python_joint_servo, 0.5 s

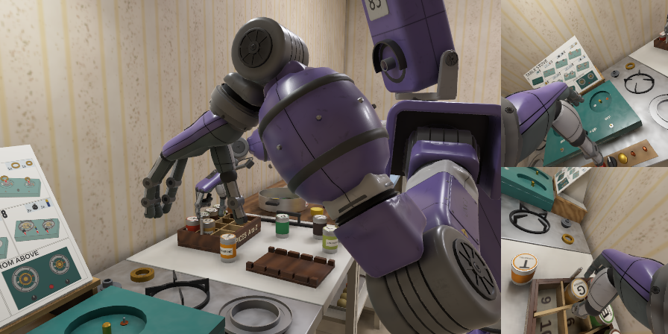R joints 114 34 -100 63 112 -46 -30, 660 -140 945, 1 1 -100, 64 77 2, 37, tips 15 11 124, 14 83 125, 6 44 74, -10 40 66. L joints 29 71 46 117 80 -106 13, 370 443 1146, 0 0 -100, -100 0 0, 96, tips 15 12 123, 21 -106 124, 4 -106 125, -13 -107 122. Torso joints 432. Base. Camera 124 882 1292, 36 -92 -17, -93 -36 -1
right.servo_j([1.997, 0.593, -1.737, 1.094, 1.959, -0.803, -0.528])
right.gripper.move(0.037)
right.move_thumb(0.015, 0.011, 0.124)
right.move_index(0.014, 0.083, 0.125)
right.move_middle(0.006, 0.044, 0.074)
right.move_ring(-0.010, 0.040, 0.066)
left.servo_j([0.503, 1.234, 0.801, 2.048, 1.399, -1.851, 0.234])
left.gripper.move(0.096)
left.move_thumb(0.015, 0.012, 0.123)
left.move_index(0.021, -0.106, 0.124)
left.move_middle(0.004, -0.106, 0.125)
left.move_ring(-0.013, -0.107, 0.122)
torso.move(0.432)
base.move(0.000, 0.000, 0.000)

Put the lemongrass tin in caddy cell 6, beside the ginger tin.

right.servo_j([2.053, 0.938, -1.768, 1.576, 1.944, -0.821, -0.588])
right.move_thumb(0.015, 0.012, 0.124)
right.move_middle(0.007, 0.044, 0.074)
left.servo_j([0.502, 1.233, 0.800, 2.049, 1.398, -1.850, 0.234])
